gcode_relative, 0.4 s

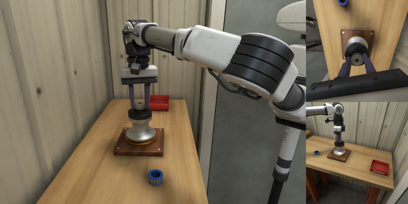R 704 -94 1001, 0 0 -100, 99 16 0, 35. Camera 679 551 1249, -3 -93 -35, -100 3 -1

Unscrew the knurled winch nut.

G91 G1 X0.0 Y-0.4 Z0.6 A0.0 B-0.3 C-27.1 S44.3
